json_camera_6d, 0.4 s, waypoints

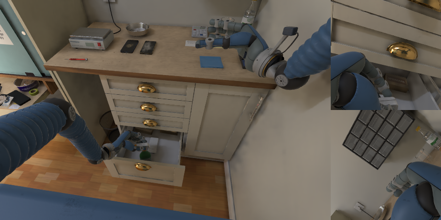R 162 -286 640, -91 -27 32, 41 -67 62, 154, tips 26 -17 196, 37 167 199, 7 168 200, -22 168 194. L -148 234 1111, 74 41 53, 9 73 -68, 19, tips 30 -59 199, 39 -105 199, 7 -103 196, -22 -116 194. Head 8 46. Camera 1180, 0 -69 -72
{"right": {"position": [0.162, -0.286, 0.640], "rotation": [-0.044, -0.694, -0.719, 0.413, -0.668, 0.619], "gripper": 0.154, "thumb": [0.026, -0.017, 0.196], "index": [0.037, 0.167, 0.199], "middle": [0.007, 0.168, 0.200], "ring": [-0.022, 0.168, 0.194]}, "left": {"position": [-0.148, 0.234, 1.111], "rotation": [0.666, -0.553, -0.501, 0.090, 0.725, -0.683], "gripper": 0.019, "thumb": [0.030, -0.059, 0.199], "index": [0.039, -0.105, 0.199], "middle": [0.007, -0.103, 0.196], "ring": [-0.022, -0.116, 0.194]}, "head": [0.140, 0.801]}

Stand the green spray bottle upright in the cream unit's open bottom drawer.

{"right": {"position": [0.161, -0.287, 0.639], "rotation": [-0.043, -0.693, -0.719, 0.413, -0.668, 0.619], "gripper": 0.154, "thumb": [0.026, -0.017, 0.196], "index": [0.037, 0.167, 0.199], "middle": [0.007, 0.168, 0.200], "ring": [-0.022, 0.168, 0.194]}, "left": {"position": [-0.147, 0.238, 1.111], "rotation": [0.663, -0.561, -0.496, 0.098, 0.721, -0.685], "gripper": 0.038, "thumb": [0.029, -0.045, 0.198], "index": [0.039, -0.115, 0.199], "middle": [0.007, -0.115, 0.197], "ring": [-0.022, -0.126, 0.194]}, "head": [0.140, 0.801]}
